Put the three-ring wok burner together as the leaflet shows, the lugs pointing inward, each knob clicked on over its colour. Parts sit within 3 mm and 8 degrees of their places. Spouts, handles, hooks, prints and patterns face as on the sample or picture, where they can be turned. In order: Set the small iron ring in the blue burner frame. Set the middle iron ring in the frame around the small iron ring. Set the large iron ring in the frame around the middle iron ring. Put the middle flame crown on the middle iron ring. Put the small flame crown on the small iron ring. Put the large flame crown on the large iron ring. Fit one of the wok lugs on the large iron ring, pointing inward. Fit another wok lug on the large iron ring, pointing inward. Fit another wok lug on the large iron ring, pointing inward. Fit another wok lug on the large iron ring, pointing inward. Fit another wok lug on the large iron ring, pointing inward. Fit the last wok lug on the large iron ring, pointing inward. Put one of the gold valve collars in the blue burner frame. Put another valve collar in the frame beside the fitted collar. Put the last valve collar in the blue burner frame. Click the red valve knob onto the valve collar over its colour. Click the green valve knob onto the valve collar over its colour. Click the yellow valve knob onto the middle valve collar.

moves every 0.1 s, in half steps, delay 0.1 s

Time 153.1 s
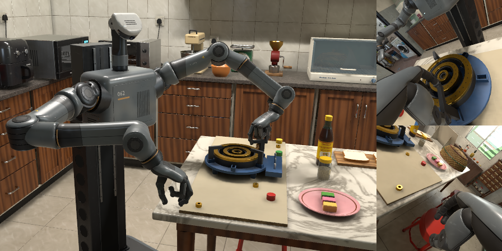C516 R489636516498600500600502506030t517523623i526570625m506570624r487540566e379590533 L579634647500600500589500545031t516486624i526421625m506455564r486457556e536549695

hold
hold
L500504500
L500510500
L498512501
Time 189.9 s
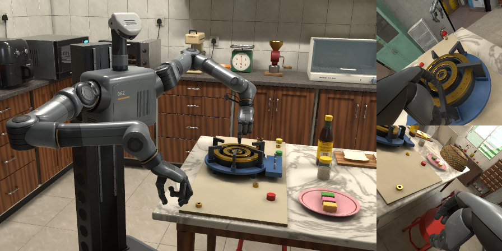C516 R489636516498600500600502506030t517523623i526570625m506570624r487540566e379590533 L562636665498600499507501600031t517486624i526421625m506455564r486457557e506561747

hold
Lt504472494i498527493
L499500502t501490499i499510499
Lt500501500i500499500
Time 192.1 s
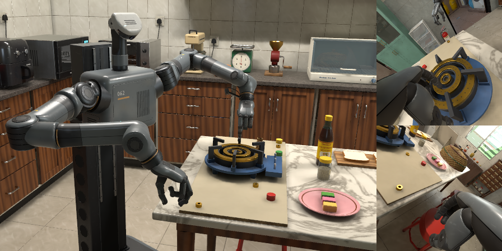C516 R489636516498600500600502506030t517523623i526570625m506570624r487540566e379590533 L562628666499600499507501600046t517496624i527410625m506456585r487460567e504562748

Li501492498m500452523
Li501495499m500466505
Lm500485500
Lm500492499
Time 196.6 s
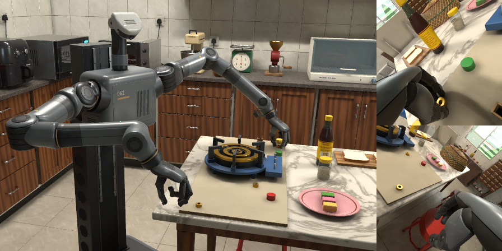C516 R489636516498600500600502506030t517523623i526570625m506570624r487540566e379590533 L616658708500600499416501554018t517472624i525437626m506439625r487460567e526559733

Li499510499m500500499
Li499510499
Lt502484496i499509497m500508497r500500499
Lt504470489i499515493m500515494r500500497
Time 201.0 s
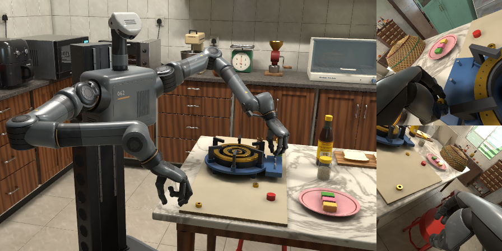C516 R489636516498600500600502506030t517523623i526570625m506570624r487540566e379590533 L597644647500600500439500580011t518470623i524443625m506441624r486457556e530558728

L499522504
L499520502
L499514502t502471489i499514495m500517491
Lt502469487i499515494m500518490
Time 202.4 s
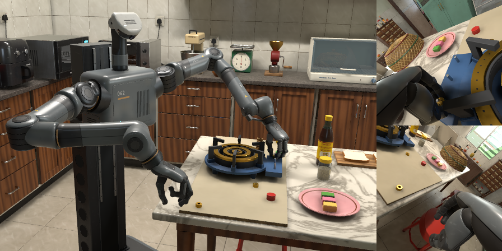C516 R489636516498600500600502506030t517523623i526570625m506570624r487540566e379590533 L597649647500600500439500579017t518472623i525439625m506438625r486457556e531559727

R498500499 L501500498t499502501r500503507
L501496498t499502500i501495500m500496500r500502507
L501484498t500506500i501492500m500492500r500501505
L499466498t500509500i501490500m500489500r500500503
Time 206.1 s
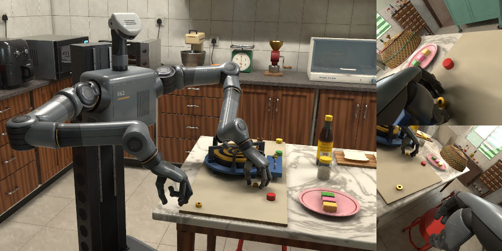C516 R489636516498600500600502506030t517523623i526570625m506570624r487540566e379590533 L568659598499600500416500554033t516479624i526430625m506430624r487460566e548571694

Lt500495500i500505500m500505500
L502504501500500500500t500494500i500505500m500505500
Lt501493500i500505500m500505500
Lt501492499i500505500m500505500
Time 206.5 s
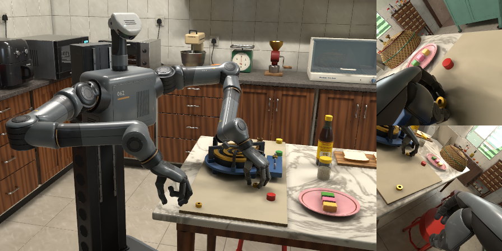C516 R489636516498600500600502506030t517523623i526570625m506570624r487540566e379590533 L568659598499600500416499554025t516477624i525435625m506436625r487460566e548570694

L504504501t501491499i499505500m500505500
Lt501490499i499505500m500505500
Li499506500m500505500
Lt500491499i499506500m500505500
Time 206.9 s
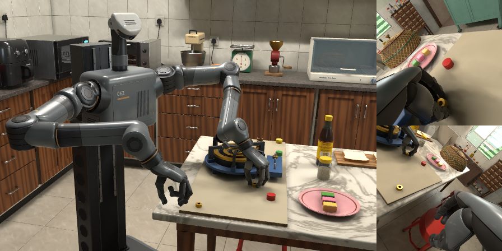C516 R489636516498600500600502506030t517523623i526570625m506570624r487540566e379590533 L568659598499600500416499554016t516474625i525441625m506441625r487460566e548570694

Lt501489497i500504498m500503498
Lt502475492i499509496m500508495r500500498
Lt504462484i499515492m500514491r500500497
L502500501t505460482i499518492m500516491
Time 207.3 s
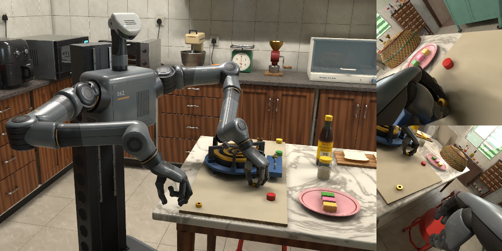C516 R489636516498600500600502506030t517523623i526570625m506570624r487540566e379590533 L568659598499600500416499554012t516472624i524443625m506443624r487460565e548570694

L502486501m500517491r500500497
R502500501 L504468501i498519492r500500497
L503440503m500518490
L504418509t506464484i498520491m500519490r500500497e488454522
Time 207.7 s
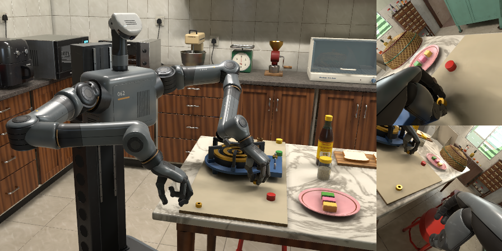C516 R489636516498600500600502506030t517523623i526570625m506570624r487540566e379590533 L568654598499600500416499554011t515469623i524443625m506442625r487460561e548569695

L512402518500498500500
L523402531500494500500
L537414549500492500500t507464484r500499498
L547432566499492502500
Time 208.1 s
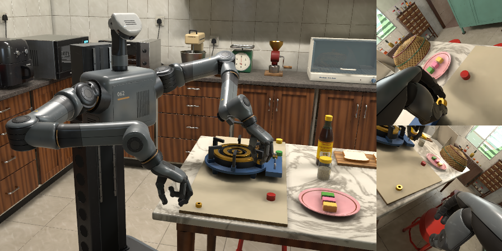C516 R489636516498600500600502506030t517523623i526570625m506570624r487540566e379590533 L572634603499600499415500552011t515470623i524443625m506442625r487460559e544560703

L556460579501490502500
L562486585502488501500r500499499
L564510587500486500500
R498500499 L560528580500488500500e478498538
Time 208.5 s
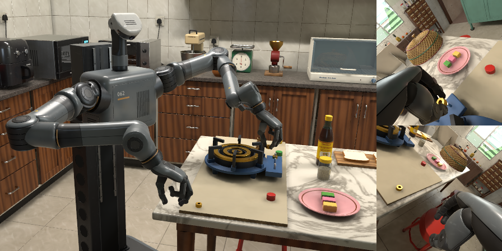C516 R489636516498600500600502506030t517523623i526570625m506570624r487540566e379590533 L584627621499600499411499545011t516470623i524443625m506443625r487458557e538557716

R498500499 L546546562502492501500e492506516
L531556539501494498500e500512506
L515554521
L504540507500498500500
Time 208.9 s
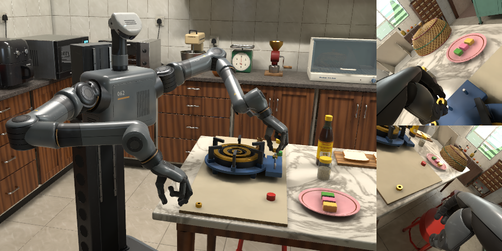C516 R489636516498600500600502506030t517523623i526570625m506570624r487540566e379590533 L593637633499600499408499539011t516470623i524443625m506443625r487458557e535558721

L499520502
hold
hold
L502506499
L503512497
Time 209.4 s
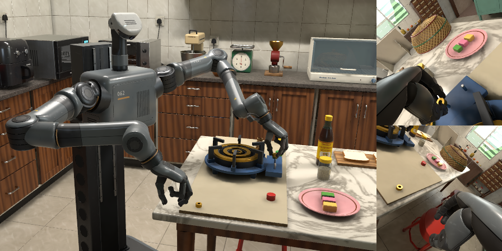C516 R489636516498600500600502506030t517523623i526570625m506570624r487540566e379590533 L593641633499600499408499539011t516470623i524443625m506443625r487458557e536559721

L503514497
R502500501 L500512500
L499508502
hold
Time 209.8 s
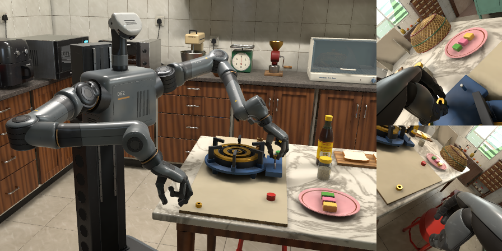C516 R489636516498600500600502506030t517523623i526570625m506570624r487540566e379590533 L594644633499600499408499539011t516470623i524443625m506442625r487458557e537560719

hold
R498500499 L501498498
L501500498
L498510499
L498520499
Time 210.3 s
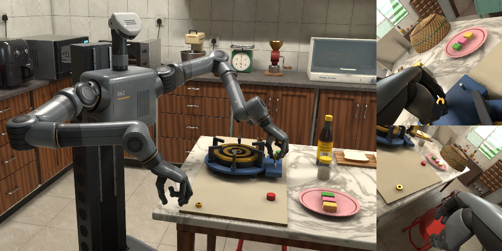C516 R489636516498600500600502506030t517523623i526570625m506570624r487540566e379590533 L594644632499600499408499539011t516470623i524443625m506443625r487458557e537560719

L500522500
L498518499
L498510499
hold
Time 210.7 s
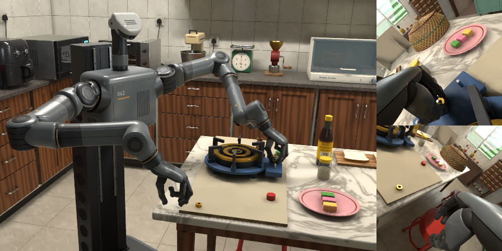C516 R489636516498600500600502506030t517523623i526570625m506570624r487540566e379590533 L594649632499600499408499539011t516470623i524443625m506442625r487458557e538562718

hold
Lt504472489i499515493m500514492r500499499
L500498500t501490498i500505498m500505498r500499500
Lt500501500i500499500m500499500r500501500
Lt500501500i500499500m500499500r500501501
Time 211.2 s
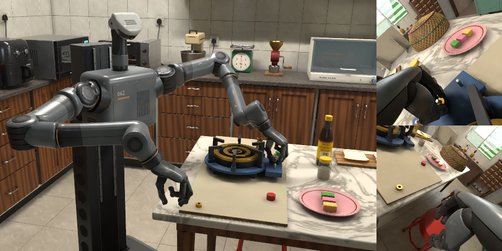C516 R489636516498600500600502506030t517523623i526570625m506570624r487540566e379590533 L594649633499600499408499539011t516470624i524442625m506442625r486457556e538562718

Lt500501500i500498500m500498500
Lt500501500i500498500m500498500
Lt501504500i501493500m500493500r500500501
L500490500t501505499i501492499m500492499r500501503
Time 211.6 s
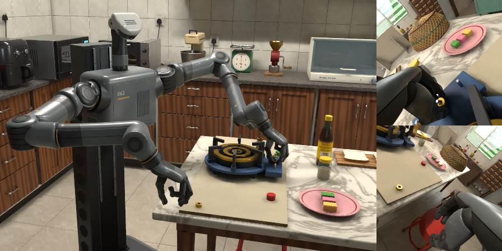C516 R489636516498600500600502506030t517523623i526570625m506570624r487540566e379590533 L594649632499600499408499539017t516473624i525440625m506440625r487458557e538562718

L499476502t501508500i501489500m500489500r500501505
L496456499t500511500i501487500m500487500r500501506
L489432493i501489500m500489500r500501506
L478422480500502500500t500505500
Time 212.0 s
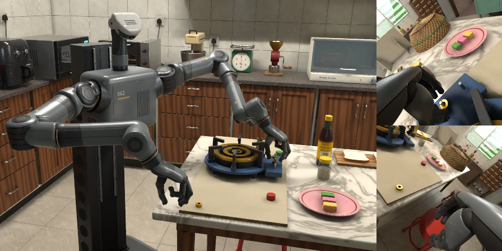C516 R489636516498600500600502506030t517523623i526570625m506570624r487540566e379590533 L594644632499600499408499539037t517481624i526428625m506428625r487459562e537560720

L460424463
L442440447502504501500
L429464434502506501500r500500501e514486471
L422486428500506500500e519488458
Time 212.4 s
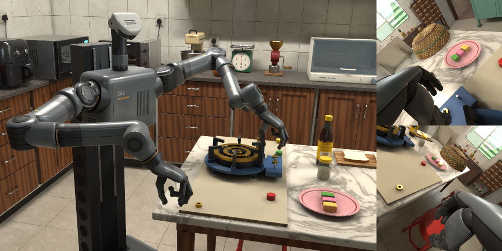C516 R489636516498600500600502506030t517523623i526570625m506570624r487540566e379590533 L585628625499600499409499541048t517486624i526421624m506421624r487460566e536557720

L420500427500504500500
L420510427500504500500
L419518429500506500500
L419524429500506500500
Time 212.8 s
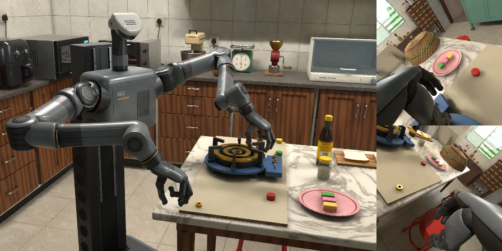C516 R489636516498600500600502506030t517523623i526570625m506570624r487540566e379590533 L568627609499600499410499544048t517486624i526421624m506421624r487460567e541556709

L421528430500504500500e524506417
L424530428500504500500e520506410
L423532430500506500500e515514411
L423534432e509520409
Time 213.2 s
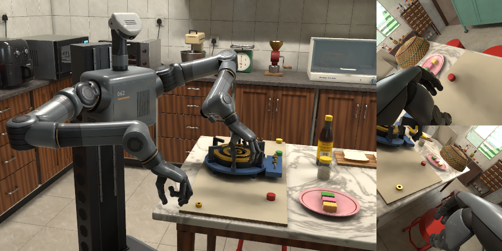C516 R489636516498600500600502506030t517523623i526570625m506570624r487540566e379590533 L551633594499600500412499547048t517486624i526421624m506421624r487460567e546557692

L423532432500504500500e504522408
L423530430500506500500e496522406
L421532430498506499500e488526404
L423532430498504499500e481526406
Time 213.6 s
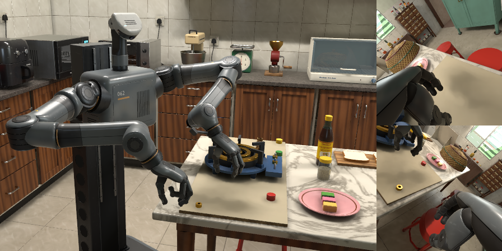C516 R489636516498600500600502506030t517523623i526570625m506570624r487540566e379590533 L535640579499600501414499550048t517486624i526421624m506421624r487460567e547562671

L423532432499504502500e473526408
L428534435499506502500
L436534444
L453534459498504499500
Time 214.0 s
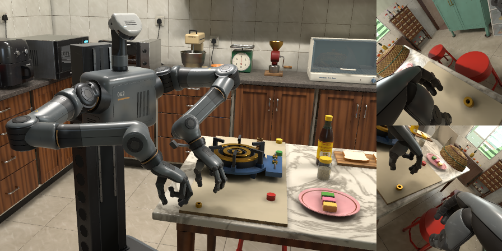C516 R489636516498600500600502506030t517523623i526570625m506570624r487540566e379591533 L518648564499600501415499553048t517486624i526421624m506421624r487460567e542568651

L473530476
L490522491
R501500502
hold
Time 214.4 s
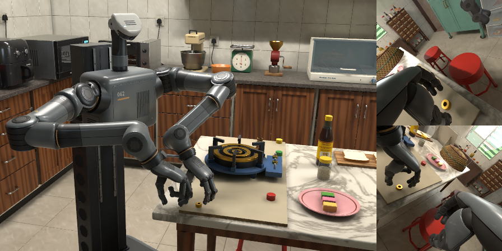C516 R489636516498600500600502506030t517523623i526570625m506570624r487540566e379590533 L511654558499600500416499555048t517486624i526421624m506421624r487460567e538574643

hold
hold
R498500499 L500512500t500495500i500505500m500505500
L500522500500498500500e496506493
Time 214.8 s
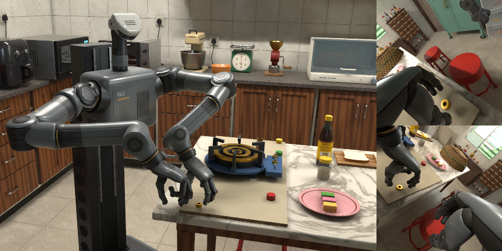C516 R489636516498600500600502506030t517523623i526570625m506570624r487540566e379591533 L512654558499600500416500555048t517486624i526421624m506421624r487460567e538574643

L500526500t500495500m500505500
L500520500t500495500i500504500m500505500
L499512502t500496500i500504500m500505500
Lt500496500i500504500m500505500
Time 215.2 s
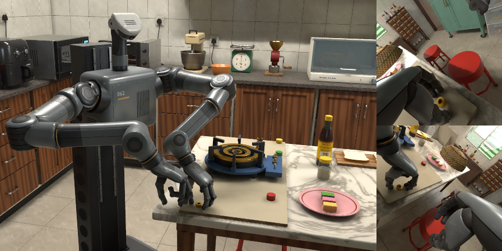C516 R489636516498600500600502506030t517523623i526570625m506570624r487540566e379590533 L512659558499600500416499554037t517481624i526427624m506428624r487460567e537576642

L502504501t500495500i500504500m500505500
Lt500495500i500504500m500505500
Lt500494500i500504500m500505500
Lt501493499i500504500m500505500
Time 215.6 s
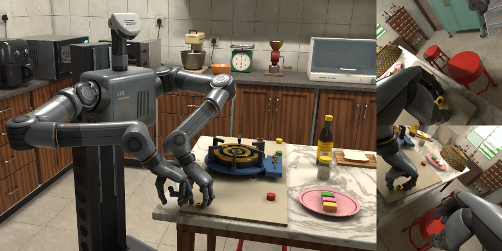C516 R488636516498600500600502506030t517523623i526570625m506570624r487540566e379590533 L511659558499600500416499554030t516479624i525432624m506434625r487460567e537576642

Lt501492499i500504500m500505500
R502500501 Lt501491499i500504500m500505500
Li500504500m500505500
R502500499 Li500504500m500505500
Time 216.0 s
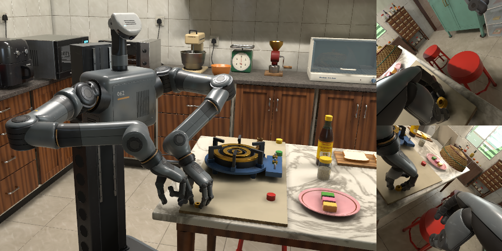C516 R489636517498600500600502506030t517523623i526570625m506570624r487540566e379590533 L511659558499600500416499554022t516477624i525437624m506440625r487460567e537576642

Lt500491499i500504500m500505500
Li500504500m500505500
Lt501491499i500505500m500506500
Lt501495499i500501500m500501499
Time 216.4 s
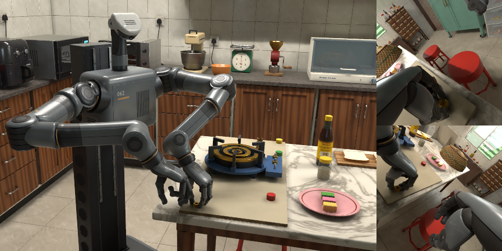C516 R489636516498600500600502506030t517523623i526570625m506570624r487540566e379590533 L511659558499600500416499554016t516475624i525441625m506445625r487460567e537576642

L504502501t502482495i500506497m500506496r500500499
L504488501t504468489i499512495m500511493r500500497
L506468502t505460482i499518492m500516490
L512442509t504463484m500517490r500500497
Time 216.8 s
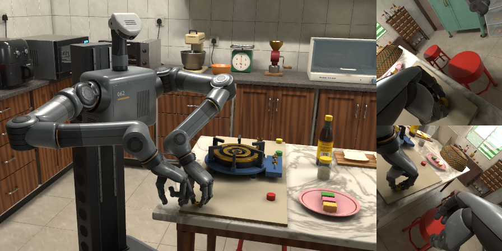C516 R489636516498600500600502506030t517523623i526570625m506570624r487540566e379590533 L512657558499600500416499554011t517471624i525441625m506446624r487460565e537576643

R498498501 L522424518i498520491r500500497e515452531
L541418534r500500497e523442554
L558424546r500500497
L572438556
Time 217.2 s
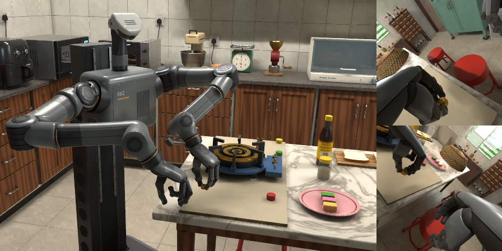C516 R489636516498600500600502506030t517523623i526570625m506570624r487540566e379590533 L518641563499600500416500554010t516470623i525441625m506446624r487460561e541566650

L579450560r500500497
L581458563e518472596
L582466565e510474596
L584470566r500499499e504480596
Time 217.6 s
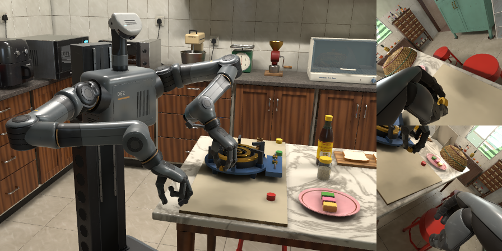C516 R489636516498600500600502506030t517523623i526570625m506570624r487540566e379590533 L535631576499600499416500554010t516470623i525441624m506446624r487460558e546559670

L586476566e499488597
L587480569e492492591
L587484569502500501500r500499499e488494586
L585488568e484496576
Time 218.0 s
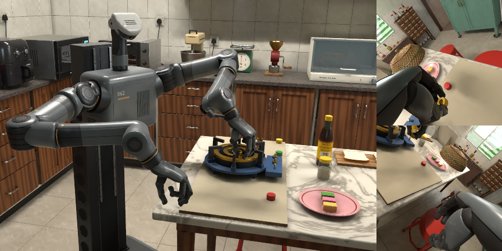C516 R489636516498600500600502506030t517523623i526570625m506570624r487540566e379590533 L554626591499600499416499554010t516470623i525441624m506446624r487459558e546556691

L587492569e481496572
L587498569r500499499
L587506569
L584522566
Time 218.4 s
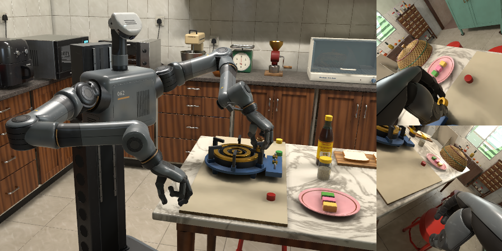C516 R489636516498600500600502506030t517523623i526570625m506570624r487540566e379590533 L573625606499600500416499554010t516470623i525441624m506446624r487458556e542556707

L577536560
L560554547
L539564531
L519556515500500500500
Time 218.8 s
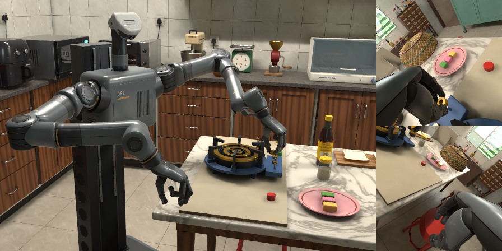C516 R489636517498600500600502506030t517523623i526570625m506570624r487540566e379590533 L588634618499600500416499554010t516470623i525441624m506446624r486458556e540559714

L505538503
L500518500
L498506499
R500500500
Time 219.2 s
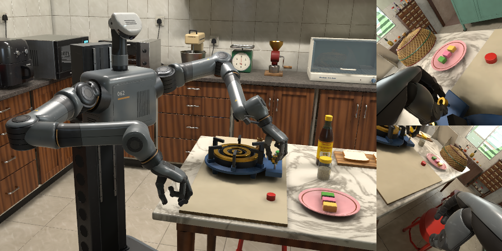C516 R489636516498600500600502506030t517523623i526570625m506570624r487540566e379590533 L589641619499600500416499554010t516470623i525441624m506446624r486458556e541562713

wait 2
L506500500
L511502499e502494492
L507508498
L502510499
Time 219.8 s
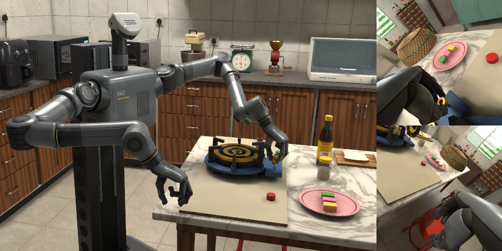C516 R489636516498600500600502506030t517523623i526570625m506570624r487540566e379590533 L590641619499600500416499554010t516470623i525441624m506446624r486458556e541561713

L500512500
L500510500
hold
hold
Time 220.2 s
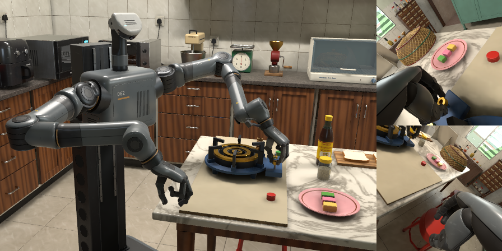C516 R489636516498600500600502506030t517523623i526570625m506570624r487540566e379590533 L591644618499600500416499554010t516470623i525441624m506446625r486458556e542562712

hold
L498510501
L498520501
L500524500
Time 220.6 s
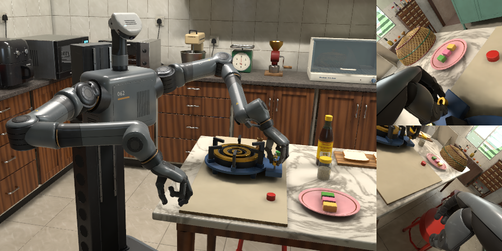C516 R489636516498600500600502506030t517523623i526570625m506570624r487540566e379590533 L591645618499600500416499554010t516470623i525441624m506446625r486458556e542562712

L500520500
L498512499
hold
hold
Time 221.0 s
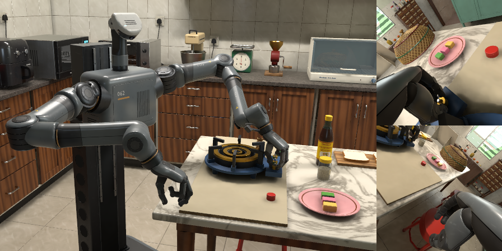C516 R489636516498600500600502506030t517523623i526570625m506570624r487540566e379590533 L591649618499600500416499554010t516470623i525441624m506446625r486458556e543564711

L500500500t503473490i499516493m500514492
L500498500t501491498i500506498m500505498
Lt500501500i500499500m500499500
Lt500501500i500499500
Lt500501500i500498500m500498500
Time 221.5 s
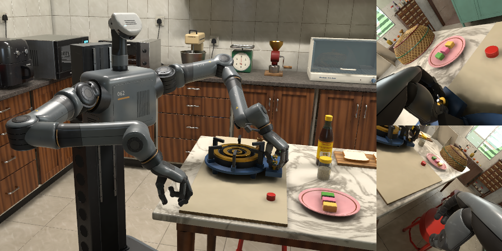C516 R489636516498600500600502506030t517523623i526570625m506570624r487540566e379590533 L591649618499600500416499554013t516472624i525440625m506445625r486458556e543564711

Lt500501500i500498500m500498500
Lt500504500i501495500m500493500r500501502
Lt501505499i501493499m500487499r500501505
Lt501502500i500495500m500490500r500502508
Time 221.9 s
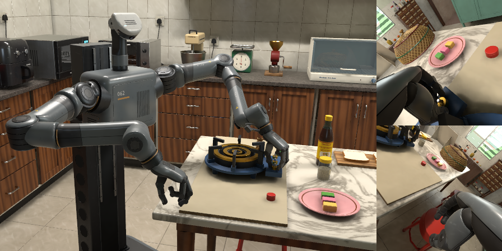C516 R489636516498600500600502506030t517523623i526570625m506570624r487540566e379590533 L591649618499600500416499554018t516474624i525437625m506441625r486458556e543564711

L499500502t501499500i500498500m500495500
L499498502t500497500r500501505
L500486500r500500503
L502472501
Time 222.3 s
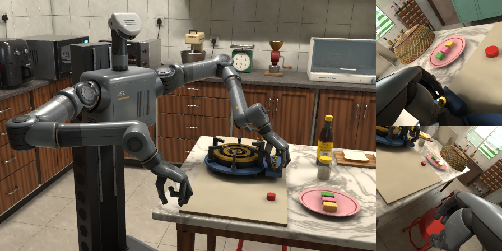C516 R489636516498600500600502506030t517523623i526570625m506570624r487540566e379590533 L591649619499600500416499554027t517475624i525432625m506432625r487460564e542564711

L507464504501494502500
L518460511503486505500r500500501
L537466518504476509500
L553474526505466512500
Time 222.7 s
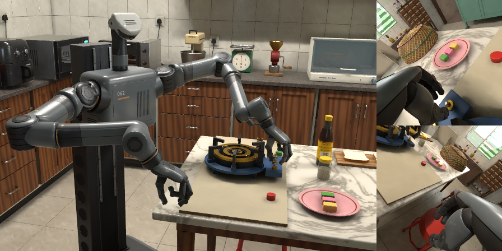C516 R489636516498600500600502506030t517523623i526570625m506570624r487540566e379590533 L592642620497600500414497550025t517474623i525432625m506432625r487460566e542561712

L562482531506458516500
L567486536508454519500e511492466
L567488536506454518500e513494460
L569488537504454518500e513500460
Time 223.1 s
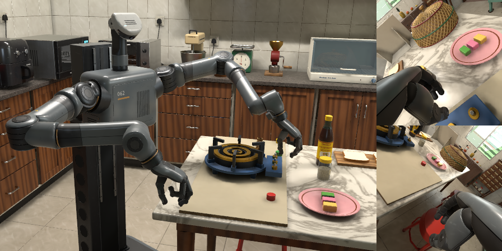C516 R489636516498600500600502506030t517523623i526570625m506570624r487540566e379590533 L605637626484599502404484522025t517474623i525432625m506432625r487460567e543560707

L568488539502454517500
L566490538502454517500
L555498533500460515500
L545504526499468510500
